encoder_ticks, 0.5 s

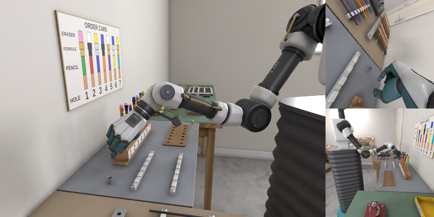R joints 28 -1 84 15 -66 -66, 629 -200 952, 44 -30 -85, 58 81 2, 11, tips 15 28 124, 15 65 125, 6 43 74, -10 41 66, -21 39 59. Torso joints 439. Base. Camera 612 414 1254, -20 -95 -26, -98 21 -1
2369,2034,3005,2214,1292,1302,11,15,28,124,15,65,125,6,43,74,-10,41,66,-21,39,59,439,0,0,2048

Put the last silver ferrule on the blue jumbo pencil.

2534,2016,2754,2268,1232,1405,11,15,27,124,15,66,125,6,44,74,-10,41,65,-21,39,59,439,0,0,2048
